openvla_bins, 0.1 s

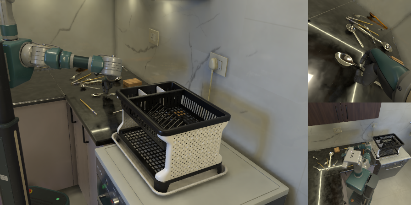R -326 -62 1934, -13 92 38, -39 -40 83, 11, tips 18 28 107, 18 66 108, 6 44 74, -10 40 66, -21 39 59. Base. Camera 761, 4 -91 -41

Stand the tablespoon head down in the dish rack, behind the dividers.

128 130 129 128 128 128 29 128 128 128 128 128 128 128 128 128 128 128 128 128 128 128 128 128 128
